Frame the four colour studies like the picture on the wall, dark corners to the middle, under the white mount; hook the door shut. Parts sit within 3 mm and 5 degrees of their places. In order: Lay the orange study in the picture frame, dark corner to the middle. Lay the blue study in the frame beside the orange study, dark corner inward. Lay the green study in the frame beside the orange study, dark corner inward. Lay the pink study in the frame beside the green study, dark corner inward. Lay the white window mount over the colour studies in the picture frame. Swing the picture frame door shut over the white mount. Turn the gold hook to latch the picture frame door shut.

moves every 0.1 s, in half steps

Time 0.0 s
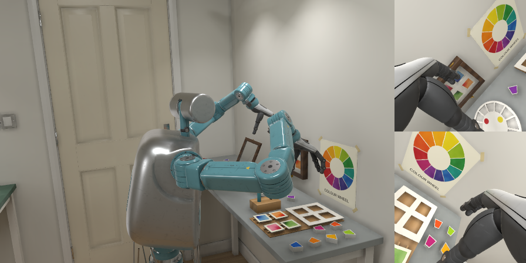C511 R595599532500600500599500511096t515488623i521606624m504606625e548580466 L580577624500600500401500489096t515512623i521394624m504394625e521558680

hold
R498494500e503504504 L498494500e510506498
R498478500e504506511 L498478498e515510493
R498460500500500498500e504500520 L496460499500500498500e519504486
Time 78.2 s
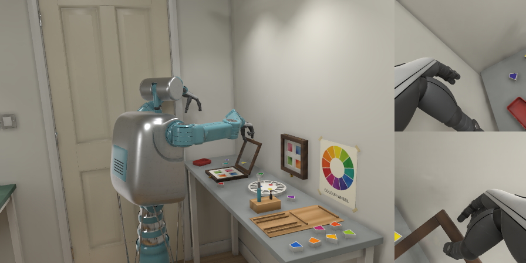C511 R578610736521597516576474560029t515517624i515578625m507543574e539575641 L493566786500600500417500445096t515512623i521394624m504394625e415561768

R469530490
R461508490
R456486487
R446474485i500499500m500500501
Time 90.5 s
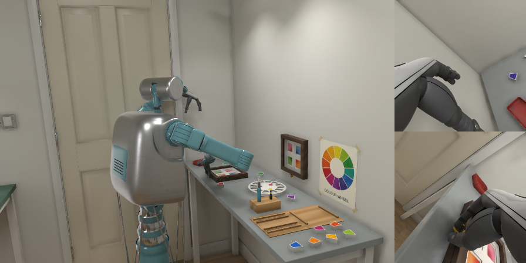C511 R512653698517597515472490596003t515535625i516562626m506543574e547606605 L493566786500600500417500445096t515512623i521394624m504394625e415561768

R498498502498500498500t500505500
R497496507493500497500t500506500
R496494509489500496500t500501500i500499500
R496492511483500495500t501511495i502488496m500500499
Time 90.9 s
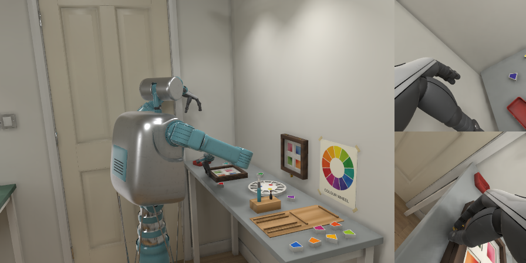C511 R511652699519598509472496596001t515537625i516561626m506543574e547604608 L493566786500600500417500445096t515512623i521394624m504394625e415561768

R497494513474500493500t502522490i504478491m500500497
R497498513465500491500t503529485i505472486
R497500513459500490500t503525487m500500497
R496502511457500489500t502523489m500500497
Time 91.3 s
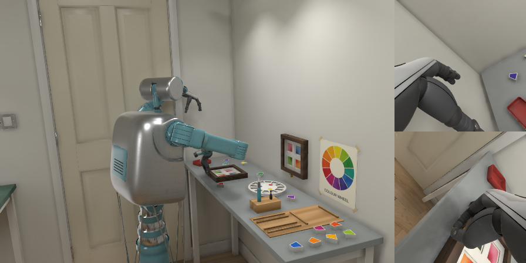C511 R511651701526595485473522594000t516543622i517557624m506543571e544598623 L493566786500600500417500445096t515512623i521394624m504394625e415561768

R498504509459500488500i504475488m500500497
R498504509463500489500t503522489m500500497
R499504506470500492500t504523489m500500497
R499504504478500494500
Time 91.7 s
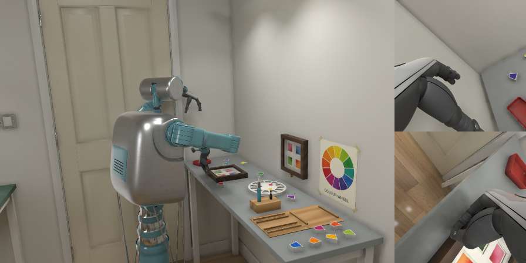C511 R510651702532587462475546585000t516541623i516555624m506544567e538593637 L493566786500600500417500445096t515512623i521394624m504394625e415561768

R498502502487500495500t504525488m500500497
hold
R500502500
Ri504477488m500501498
hold
Rt502520491i503483492
